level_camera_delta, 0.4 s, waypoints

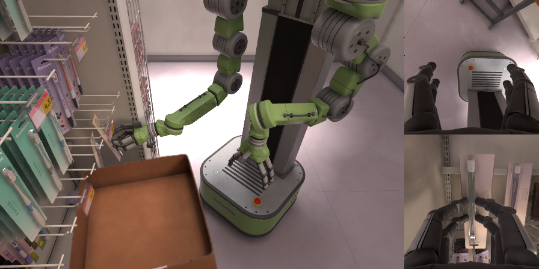R -339 754 771, -96 24 -13, 14 2 -99, 10, tips 19 -12 146, 18 13 146, -18 13 146, -18 -13 146. L 184 729 599, 0 100 0, -73 0 68, 126, tips 18 74 147, 18 -74 147, -18 -74 147, -18 74 147. Camera 1320, 1 68 73, 100 -2 0

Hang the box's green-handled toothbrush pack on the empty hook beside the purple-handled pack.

R499501499500500502490t500508497i500491497m500489496r500512495 L500500500
